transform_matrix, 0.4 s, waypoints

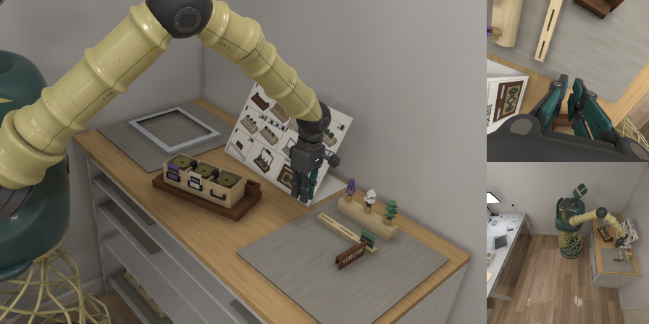R 796 -186 138, -1 1 -100, -87 -49 0, 12. Base. Camera 260 -1174 915, 29 80 -53, 95 -32 4
matrix: 0.485 -0.874 -0.010 0.796 -0.874 -0.485 0.012 -0.186 -0.015 0.003 -1.000 0.138; gripper: 0.012
base: 0.000 0.000 0.000

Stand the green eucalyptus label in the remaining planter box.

matrix: 0.395 -0.919 -0.003 0.921 -0.919 -0.395 0.004 -0.290 -0.005 0.002 -1.000 0.125
